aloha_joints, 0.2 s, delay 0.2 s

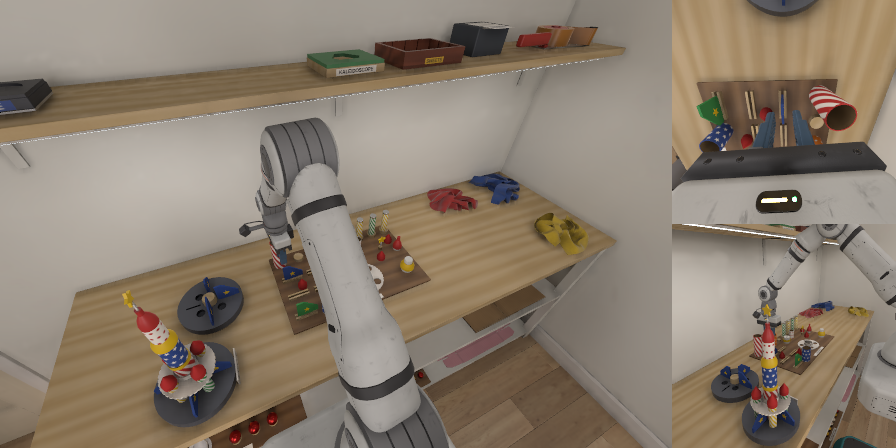R joints -2 42 98 0 41 -91, 625 18 912, 0 0 -100, 100 5 0, 25. Torso joints 547. Camera 0 115 1586, 68 -31 -66, -42 -91 0
[-0.031, 0.728, 1.702, 0.004, 0.710, -1.589, 0.22, 0.547]

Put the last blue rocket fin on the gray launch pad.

[-0.013, 0.765, 1.713, 0.004, 0.661, -1.547, 0.22, 0.547]
